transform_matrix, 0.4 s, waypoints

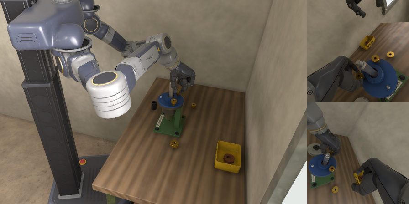R 464 -174 307, 0 0 -100, 95 31 0, 17, tips 14 24 125, 15 70 126, 7 43 74, -10 41 66, -22 40 60. L 495 -5 191, 0 0 -100, -77 64 0, 9, tips 14 -31 124, 15 -65 125, 6 -45 63, -10 -43 56, -22 -42 51. Base. Camera 248 -970 821, 11 81 -58, 99 -12 2
right matrix: -0.312 0.950 -0.004 0.464 0.950 0.312 -0.001 -0.174 0.001 -0.004 -1.000 0.307; gripper: 0.017; thumb: 0.014 0.024 0.125; index: 0.015 0.070 0.126; middle: 0.007 0.043 0.074; ring: -0.010 0.041 0.066; little: -0.022 0.040 0.060
left matrix: -0.636 -0.772 0.003 0.495 -0.772 0.636 -0.003 -0.005 0.000 -0.004 -1.000 0.191; gripper: 0.009; thumb: 0.014 -0.031 0.124; index: 0.015 -0.065 0.125; middle: 0.006 -0.045 0.063; ring: -0.010 -0.043 0.056; little: -0.022 -0.042 0.051
base: 0.000 0.000 0.000

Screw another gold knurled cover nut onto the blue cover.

right matrix: -0.310 0.951 0.005 0.464 0.951 0.310 0.002 -0.174 0.000 0.005 -1.000 0.306; thumb: 0.014 0.024 0.124; index: 0.016 0.069 0.126; middle: 0.007 0.044 0.073; little: -0.021 0.040 0.060
left matrix: -0.843 -0.539 -0.004 0.495 -0.539 0.843 0.002 -0.005 0.003 0.004 -1.000 0.191; gripper: 0.000; thumb: 0.016 -0.044 0.121; index: 0.017 -0.053 0.121; middle: 0.006 -0.044 0.063; ring: -0.010 -0.042 0.056
